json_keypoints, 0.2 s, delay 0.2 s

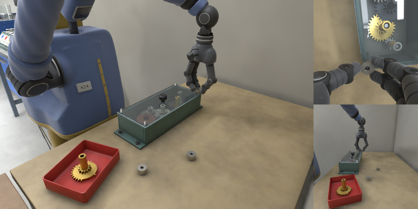R 597 207 925, 0 0 -100, -99 17 0, 17, tips 0 -20 176, 15 19 177, -15 19 177. Base. Camera 1000 -501 1283, -58 65 -48, 74 67 0
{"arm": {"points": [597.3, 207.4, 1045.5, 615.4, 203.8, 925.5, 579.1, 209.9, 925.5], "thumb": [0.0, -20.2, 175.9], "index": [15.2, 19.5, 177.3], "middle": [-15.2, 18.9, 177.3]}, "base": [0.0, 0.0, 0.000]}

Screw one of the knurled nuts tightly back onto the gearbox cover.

{"arm": {"points": [596.3, 205.6, 1045.1, 602.2, 194.7, 925.2, 590.4, 213.5, 925.0], "thumb": [0.0, -10.9, 172.4], "index": [15.2, 12.0, 174.6], "middle": [-15.2, 10.8, 174.5]}, "base": [0.1, -0.1, 0.000]}
